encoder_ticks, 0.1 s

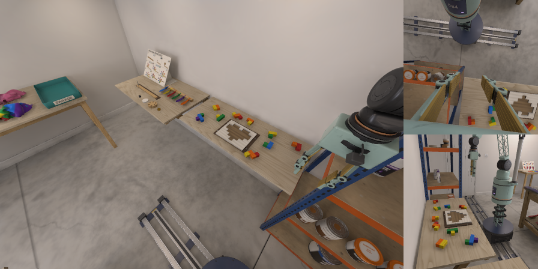R joints -17 13 134 0 33 17, 490 138 305, 0 0 -100, 0 100 0, 71. Torso joints 162. Base. Camera 37 264 790, 49 47 -74, 69 -72 0
1857,2193,3575,2048,2425,2239,71,162,0,0,2048

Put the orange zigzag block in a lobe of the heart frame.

1857,2193,3575,2047,2425,2240,71,162,-1,58,2047
